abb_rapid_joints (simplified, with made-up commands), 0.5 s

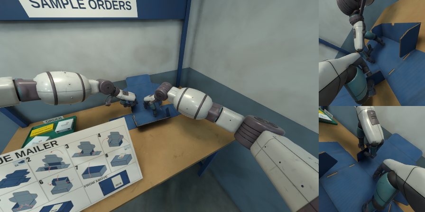R joints 93 22 -73 86 56 -58 18, 812 104 26, 0 2 -100, 71 70 2, 62, tips 22 1 154, 21 113 155, 9 54 93. L joints 123 53 -114 92 102 -29 -44, 829 251 55, 31 11 -94, -36 93 -1, 0, tips 25 -46 132, 28 -65 135, 9 -56 78. Torso joints 427. Base. Head 3 40. Camera 223 4 570, 77 4 -64, 5 -100 0
T_ROB_R: MoveAbsJ [92.7,22.1,-73.0,86.0,56.1,-57.8,17.6], v10, fine, tool0;
T_ROB_R: g_MoveTo 62.1;
T_ROB_R: Set_thumb [21.6,1.3,153.5];
T_ROB_R: Set_index [21.3,113.2,154.9];
T_ROB_R: Set_middle [8.8,54.4,92.6];
T_ROB_L: MoveAbsJ [123.0,52.7,-114.2,92.1,102.4,-28.5,-43.9], v10, fine, tool0;
T_ROB_L: g_MoveTo 0.0;
T_ROB_L: Set_thumb [24.5,-46.2,131.9];
T_ROB_L: Set_index [27.8,-64.8,135.4];
T_ROB_L: Set_middle [9.0,-56.0,77.8];
Set_torso [427.4];
Set_base [0.0,0.0,0.0];
Set_head [2.9,40.0];

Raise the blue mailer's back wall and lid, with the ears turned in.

T_ROB_R: MoveAbsJ [92.8,20.0,-73.2,84.2,54.7,-58.3,18.9], v40, fine, tool0;
T_ROB_R: g_MoveTo 63.1;
T_ROB_R: Set_thumb [21.6,1.4,153.6];
T_ROB_R: Set_index [21.5,115.6,154.9];
T_ROB_R: Set_middle [8.8,54.4,92.7];
T_ROB_L: MoveAbsJ [120.7,53.2,-111.9,89.4,105.9,-30.4,-50.0], v40, fine, tool0;
T_ROB_L: Set_thumb [27.2,-63.6,122.3];
T_ROB_L: Set_index [31.7,-47.6,123.5];
T_ROB_L: Set_middle [9.0,-55.9,78.0];
Set_base [0.1,0.0,0.0];
